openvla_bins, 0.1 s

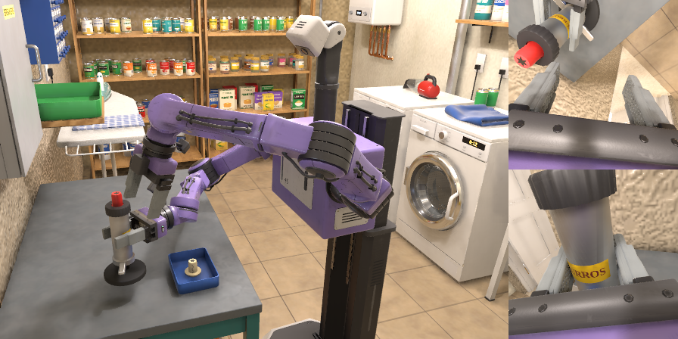R -339 164 1040, -70 26 -66, -71 -28 65, 50. L -248 73 954, -34 89 31, 71 46 -53, 80. Base. Camera 720, 1 -93 -38

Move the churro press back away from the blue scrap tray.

118 133 116 128 123 127 108 128 128 128 128 128 128 218 128 128 128
